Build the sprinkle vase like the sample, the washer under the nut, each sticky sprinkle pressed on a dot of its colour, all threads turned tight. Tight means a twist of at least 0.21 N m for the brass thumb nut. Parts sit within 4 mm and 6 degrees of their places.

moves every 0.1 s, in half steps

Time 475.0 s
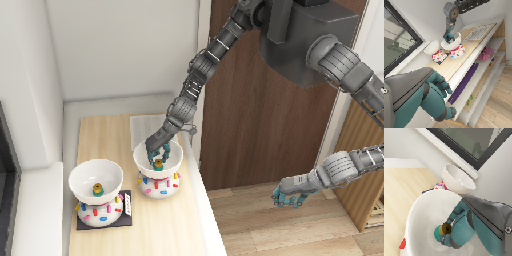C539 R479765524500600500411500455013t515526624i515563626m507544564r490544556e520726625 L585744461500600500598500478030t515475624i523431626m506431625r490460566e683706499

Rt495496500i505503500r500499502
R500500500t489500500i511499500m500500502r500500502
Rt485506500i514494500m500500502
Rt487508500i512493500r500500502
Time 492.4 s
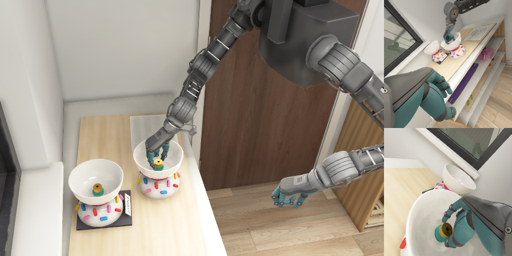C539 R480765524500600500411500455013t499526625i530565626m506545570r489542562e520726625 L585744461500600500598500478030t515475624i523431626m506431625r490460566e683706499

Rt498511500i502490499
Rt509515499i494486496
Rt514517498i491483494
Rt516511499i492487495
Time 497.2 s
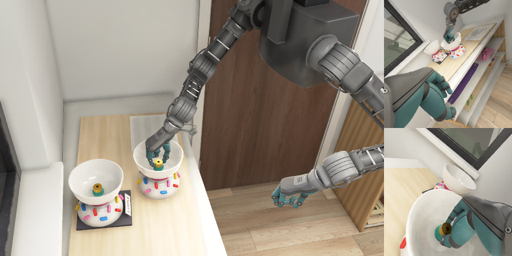C539 R480765524500600500411500455016t515524625i515566626m506543574r490540566e520726625 L585744461500600500598500478030t515475624i523431626m506431625r490460566e683706499

Rt501505499i500498499
Rt501512498i501493498m500500499r500501499
Rt502518496i502487496m500500497r500500497
Rt501521495i502484495
Rm500500497r500500497
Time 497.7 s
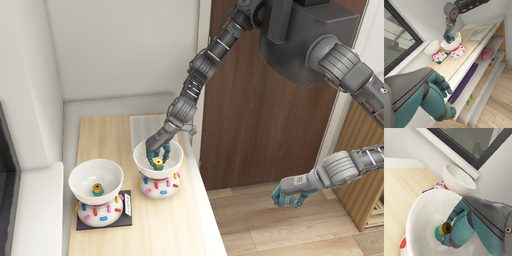C539 R480765524500600500411500455013t515526625i516565625m506543572r490540564e520726625 L585744461500600500598500478030t515475624i523431626m506431625r490460566e683706499

Ri502484495m500500497r500500497
Rm500500497r500500497
Rm500500497r500500497
hold
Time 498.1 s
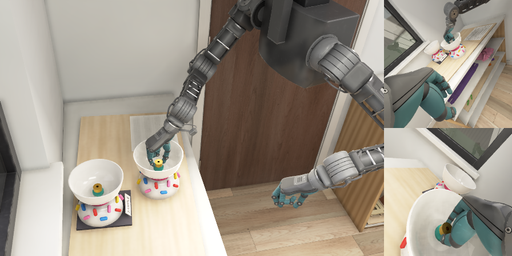C539 R480765524500600500411500455013t515526625i515565625m507544568r490540560e520726625 L585744461500600500598500478030t515475624i523431626m506431625r490460566e683706499

Rm500500497r500501497
hold
Rm500500497
Rr500501499
hold
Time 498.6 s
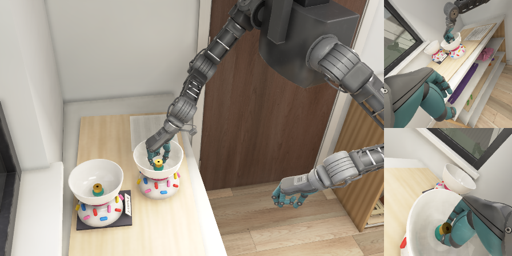C539 R480765524500600500411500455013t515526625i515565625m507544565r490541557e520726625 L585744461500600500598500478030t515475624i523431626m506431625r490460566e683706499

Rm500501499r500501499
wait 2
Rt501515496i502485496m500500501r500500501
Rt500500499i500500499m500499502r500499502
Rt499495500i500505500m500499503r500499503
Rt495497500i505504500m500500503
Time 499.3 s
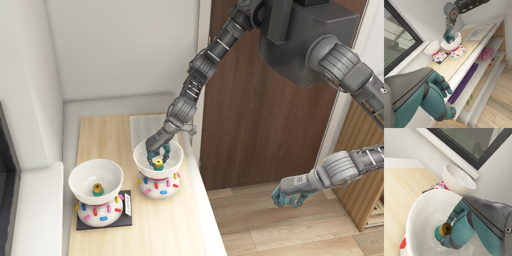C539 R480765524500600500411500455017t514523625i515567625m507543566r490541559e520726625 L585744461500600500598500478030t515475624i523431626m506431625r490460566e683706499

Rt489501500i511500500r500500502
Rt485506500i515495500m500500502
Rt487508500i513493500m500500502r500500502
Rt496510500i505491499
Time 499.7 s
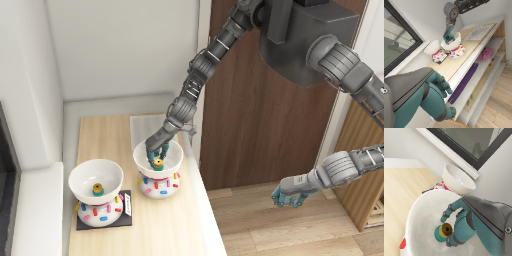C539 R479765524500600500411500455012t499527625i531564625m507544568r490541560e520726625 L585744461500600500598500478030t515475624i523431626m506431625r490460566e683706499

Rt506514499i495487497m500500501
Rt513517498i490483495m500500501
Rt516511500i492487496r500500501
Rt516511499m500500501
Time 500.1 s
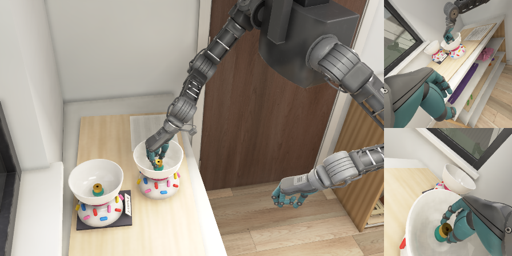C539 R479765524500600500411500455004t501531625i528558625m507544569r490541562e520726625 L585744461500600500598500478030t515475624i523431626m506431625r490460566e683706499

Ri494487495
Rt515513497i493487494
Rt515514496i492487493
Rt516516495
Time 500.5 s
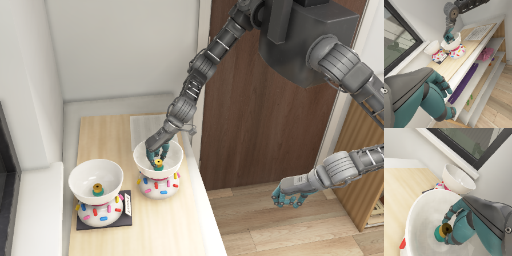C539 R479765524500600500411500455010t505528625i523561625m507544570r490541562e520726625 L585744461500600500598500478030t515475624i523431626m506431625r490460566e683706499

Ri494485494
Rt514519494i496484494
Ri497483494
Rt504500499i497501500m500500501
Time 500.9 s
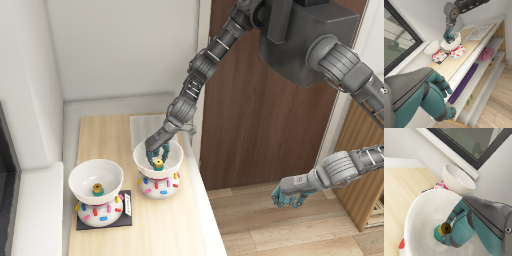C539 R479765524500600500411500455013t514525625i515563625m507544570r490541562e520726625 L585744461500600500598500478030t515475624i523431626m506431625r490460566e683706499

Rt502498500i499504500
Rt501496500i500506500
Rt498498500i502504500
Rt491500500i508500500
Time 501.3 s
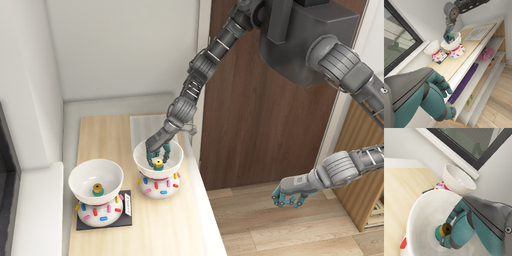C539 R480765523500600500411500455019t514522625i516569625m507544571r490541562e520726625 L585744461500600500598500478030t515475624i523431626m506431625r490460566e683706499

Rt486505500i514495500
Rt485508500i514492500
Rt492509499i508492499
Rt502512500i499489498
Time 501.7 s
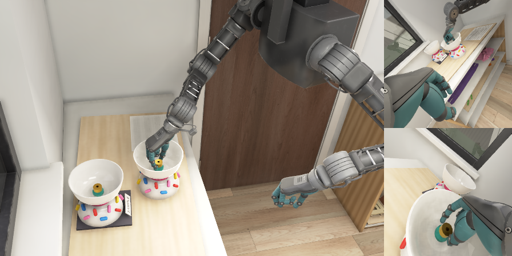C539 R480765524500600500411500455009t497529625i532562625m507544571r490541562e520726625 L585744461500600500598500478030t515475624i523431626m506431625r490460566e683706499

Rt511516499i492485496
Rt514517498i491484494
Rt516511499i492487495
Rt516511499
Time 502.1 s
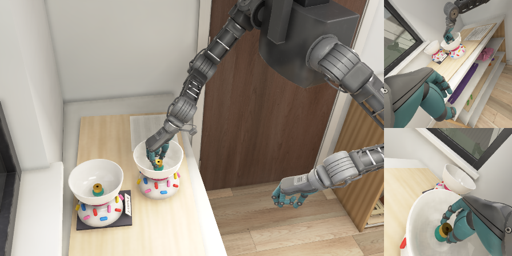C539 R480765524500600500411500455005t502531625i528559625m507544571r490541562e520726625 L585744461500600500598500478030t515475624i523431626m506431625r490460566e683706499

Rt516512498
Rt514514496i493487494
Rt513516495
Rt513517494i494485493
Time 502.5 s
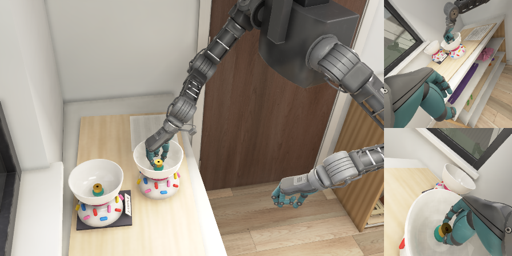C539 R479765524500600500411500455011t509527625i522562625m507544571r490541562e520726625 L585744461500600500598500478030t515475624i523431626m506431625r490460566e683706499

Rt512519494i496484493
Ri497484494
Rt509520494
Rt501499499i497503500
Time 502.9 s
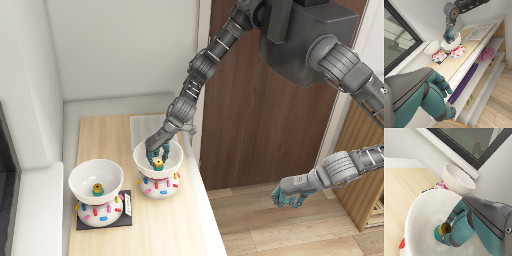C539 R479766524500600500411500455012t515526625i517563625m507544571r490541562e520726625 L585744461500600500598500478030t515475624i523431626m506431625r490460566e683706499

Rt500496499i499506500
Rt498496500
Rt494498500i506503500
Rt488502500i512498500
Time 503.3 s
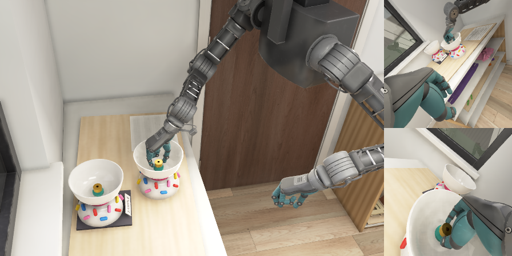C539 R480765524500600500411500455019t511522625i519569625m507544571r490541562e520726625 L585744461500600500598500478030t515475624i523431626m506431625r490460566e683706499

Rt485507500i515494500
Rt489509500i511492500
Rt497511500i502490499
Rt508514499i494486497
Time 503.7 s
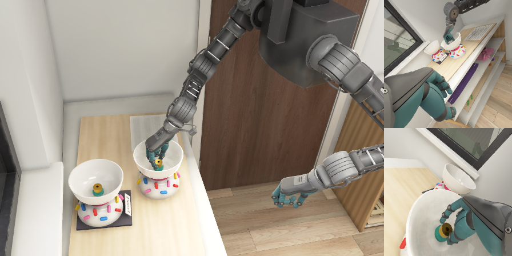C539 R480765524500600500411500455004t498532625i531558625m507544571r490541562e520726625 L585744461500600500598500478030t515475624i523431626m506431625r490460566e683706499

R500502500t514517498i491483494
Rt516511499i493488495
Ri493488495
Rt515511498i492488495
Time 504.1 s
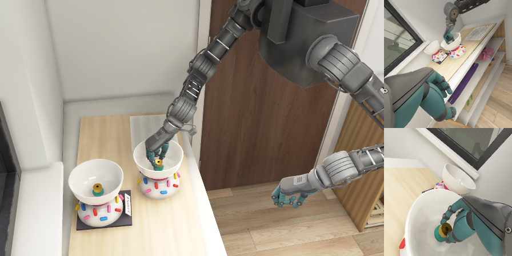C539 R479765524500600500411500455005t503531625i528558625m507544571r490541562e520726625 L585744461500600500598500478030t515475624i523431626m506431625r490460566e683706499

Rt515513497
Rt515514496i493487494
Rt515516495
Ri495486494
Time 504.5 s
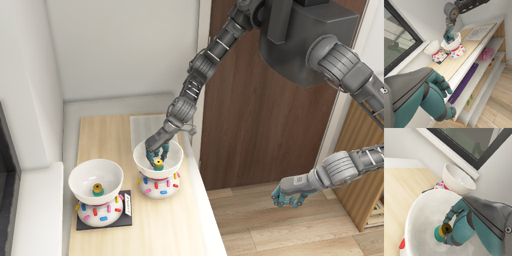C539 R479766524500600500411500455010t507527625i522561625m507544571r490541562e520726625 L585744461500600500598500478030t515475624i523431626m506431625r490460566e683706499

Rt513519494i496485494
hold
Rt504500500i496503500
Rt502497500i498505500
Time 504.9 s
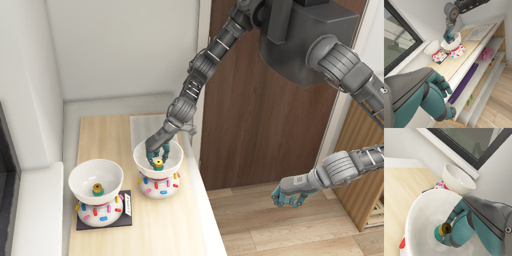C539 R479766524500600500411500455014t513525625i516565625m507544571r490541562e520726625 L585744461500600500598500478030t515475624i523431626m506431625r490460566e683706499

Rt501496500i499506500
Rt497497500i503504500
Rt490500499i509500500
Rt485505499i514495500
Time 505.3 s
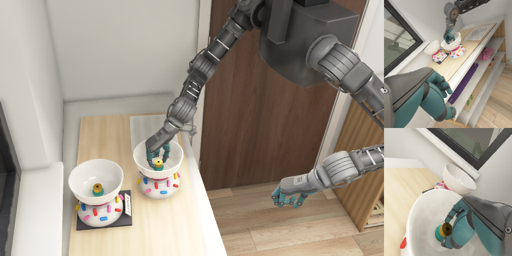C539 R480766524500600500411500455019t510522625i519569625m507544571r490541562e520726625 L585744461500600500598500478030t515475624i523431626m506431625r490460566e683706499

Rt486508500i514492500
Rt494509500i507491499
Rt504513500i497488498
Rt512517499i491484495
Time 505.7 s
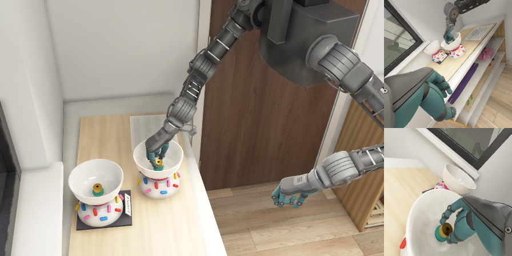C539 R480766524500600500411500455003t499533625i530557625m507544571r490541562e520726625 L585744461500600500598500478030t515475624i523431626m506431625r490460566e683706499

Rt513516498i491484494
Rt515511499i493488495
Rt515511499
Rt516511498i493488495
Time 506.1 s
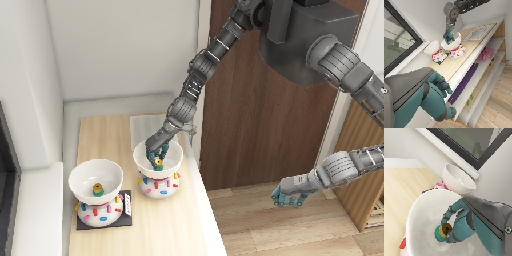C539 R480766524500600500411500455004t502531625i528558625m507544571r490541562e520726625 L585744461500600500598500478030t515475624i523431626m506431625r490460566e683706499

Rt516513497i493487494
Rt516515495i493487493
Ri493486494
Rt514518494
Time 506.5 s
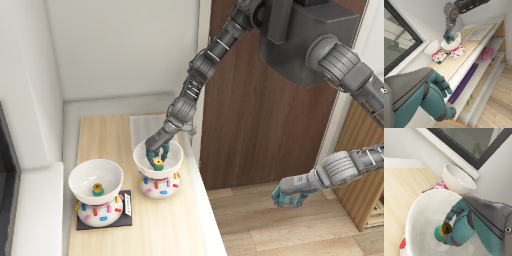C539 R479766524500600500411500455011t509527625i520562625m507544571r490541562e520726625 L585744461500600500598500478030t515475624i523431626m506431625r490460566e683706499

Ri497484494
hold
Rt502499500i497504500
Rt501496500i499506500
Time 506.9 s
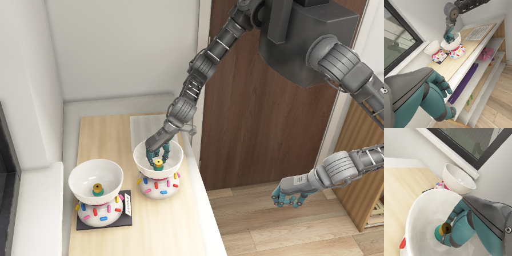C539 R480766524500600500411500455015t514524625i515565625m507544571r490541562e520726625 L585744461500600500598500478030t515475624i523431626m506431625r490460566e683706499

Rt499496500i501505500
Rt493499500i507502500
Rt486503500i512497500
Rt485508499i514493500
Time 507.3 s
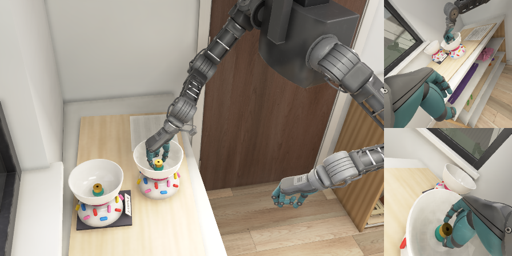C539 R480766524500600500411500455018t507523625i523568625m507544571r490541562e520726625 L585744461500600500598500478030t515475624i523431626m506431625r490460566e683706499

Rt490509499i509492499
Rt500511500i501490499
Rt510515499i494486496
Rt514517498i491483495
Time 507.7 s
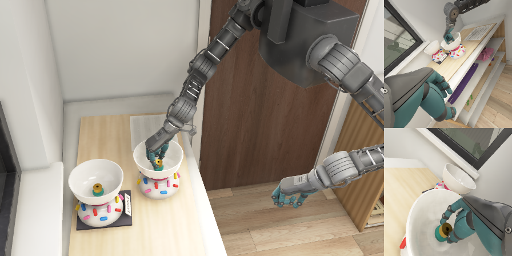C539 R480766524500600500411500455002t500533625i530557625m507544571r490541562e520726625 L585744461500600500598500478030t515475624i523431626m506431625r490460566e683706499

Rt516511499i493487495
Ri493488495
Rt515511498i492488494
Rt515513497
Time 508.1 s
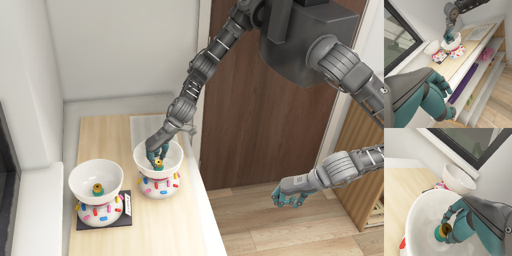C539 R479766524500600500411500455006t503530625i527559625m507544571r490541562e520726625 L585744461500600500598500478030t515475624i523431626m506431625r490460566e683706499

Rt515515496i493487494
Rt515516495i494486494
Rt515518495i495485494
Rt513519494i496484494
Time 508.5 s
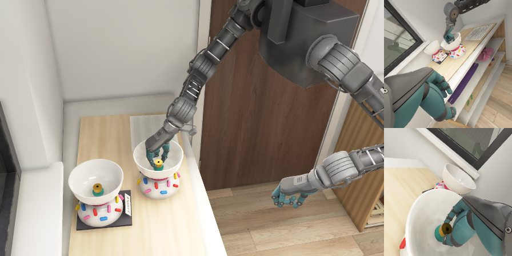C539 R479766524500600500411500455012t510526625i519563625m507544571r490541562e520726625 L585744461500600500598500478030t515475624i523431626m506431625r490460566e683706499

hold
Rt504500499i497502500
Rt502497499i499505500
Rt500497500i500506500
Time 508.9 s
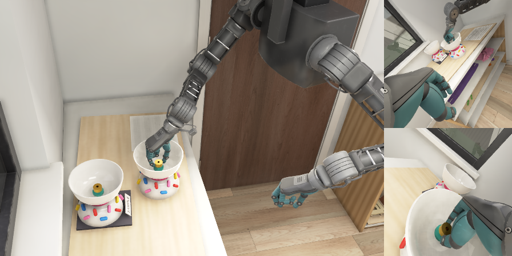C539 R480766524500600500411500455017t514523625i515567625m507544571r490541562e520726625 L585744461500600500598500478030t515475624i523431626m506431625r490460566e683706499

Rt496499500i505503500
Rt489502500i511499500
Rt485506500i515494500
Rt487508500i513492500
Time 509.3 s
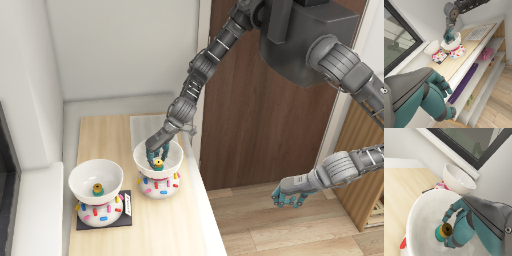C539 R480766524500600500411500455014t501525625i529565626m507544571r490541562e520726625 L585744461500600500598500478030t515475624i523431626m506431625r490460566e683706499

Rt496510500i505491499
Rt506514499i495487497
Rt513517498i490483494
Rt516512499i492487495
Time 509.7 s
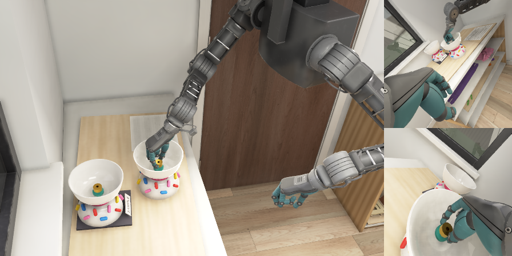C539 R480766524500600500411500455003t499533625i529558625m507544571r490541562e520726625 L585744461500600500598500478030t515475624i523431626m506431625r490460566e683706499

hold
Rt516511499i493487495
Rt515514497i492487494
Rt514515496
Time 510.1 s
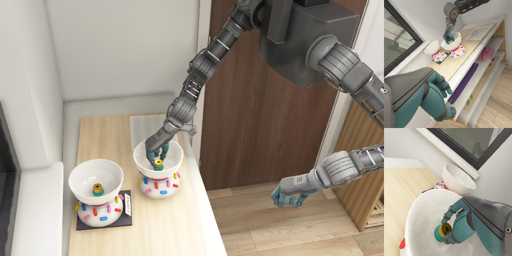C539 R479766524500600500411500455008t504529626i527560625m507544571r490541562e520726625 L585744461500600500598500478030t515475624i523431626m506431625r490460566e683706499

Rt514517495i493486493
Rt513518494
Rt512519494i496484494
Ri497483494
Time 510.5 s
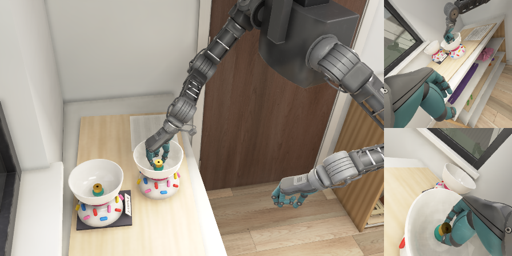C539 R479766524500600500411500455012t512526625i519563625m507544571r490541562e520726625 L585744461500600500598500478030t515475624i523431626m506431625r490460566e683706499

Rt502500499i495502500
Rt500498499i498504500
Rt499496499i500505500
Rt498497500i503504500
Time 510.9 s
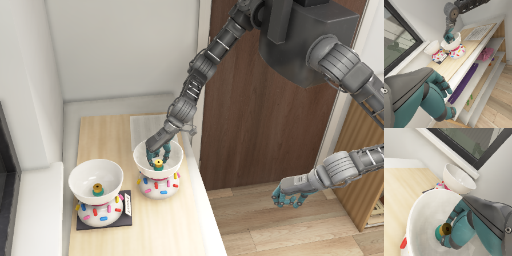C539 R480766524500600500411500455017t514524625i515567625m507544571r490541562e520726625 L585744461500600500598500478030t515475624i523431626m506431625r490460566e683706499

Rt491500500i508501500
Rt486504500i514496500
Rt485508500i514492500
Rt492509500i508492500
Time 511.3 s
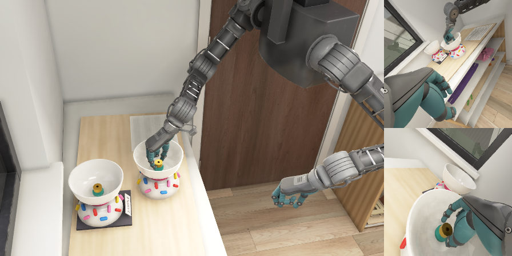C539 R480766524500600500411500455012t498527625i531563625m507544571r490541562e520726625 L585744461500600500598500478030t515475624i523431626m506431625r490460566e683706499

Rt502512500i499489498
Rt511516499i492485496
Rt514517498i491483494
Rt516510499i493488496
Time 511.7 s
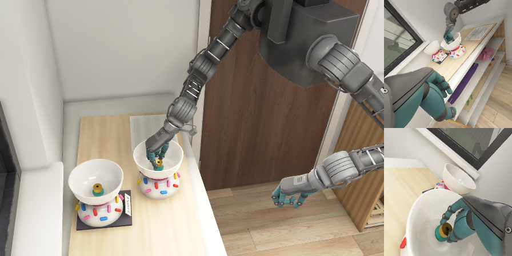C539 R480766524500600500411500455002t500534625i529557625m507544571r490541562e520726625 L585744461500600500598500478030t515475624i523431626m506431625r490460566e683706499

Ri493488495
hold
Rt514513497
Ri494487494
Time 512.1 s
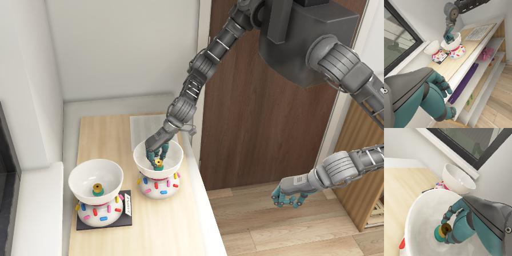C539 R479766524500600500411500455007t505530625i527559625m507544571r490541562e520726625 L585744461500600500598500478030t515475624i523431626m506431625r490460566e683706499

Rt513515496i494487494
Ri494487494
Rt512516496
Rt512517496i496486494
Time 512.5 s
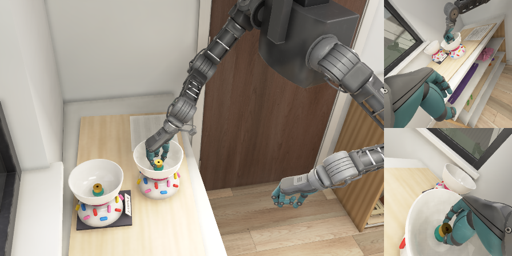C539 R479766524500600500411500455010t508527625i522562625m507544571r490541562e520726625 L585744461500600500598500478030t515475624i523431626m506431625r490460566e683706499

Rt500499499i500503500
Rt497496499i502506500
Ri503505500
Rt495499500i504502500
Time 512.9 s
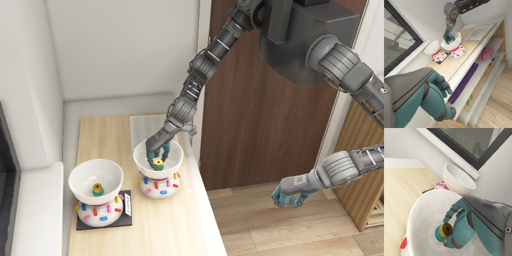C539 R480766523500600500411500455016t506524625i523567625m507544571r490541562e520726625 L585744461500600500598500478030t515475624i523431626m506431625r490460566e683706499

Rt493503500i507497500
Rt492506500i508495500
Rt494507500i505494500
Rt501509500i500492499
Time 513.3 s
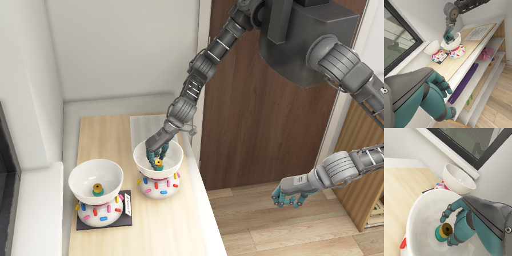C539 R480766524500600500411500455008t497530625i532561625m507544571r490541562e520726625 L585744461500600500598500478030t515475624i523431626m506431625r490460566e683706499

Rt509513500i493487497
Rt514516498i491483494
Rt516511499i492487495
Ri493488495
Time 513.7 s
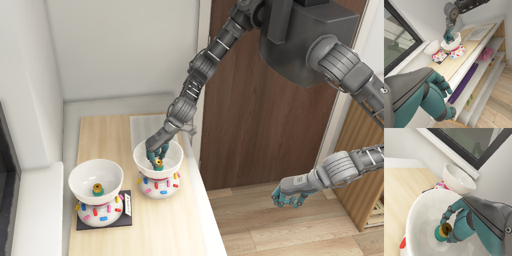C539 R480766524500600500411500455002t500533625i529557625m507544571r490541562e520726625 L585744461500600500598500478030t515475624i523431626m506431625r490460566e683706499

hold
Rt513512499i495488495
hold
hold
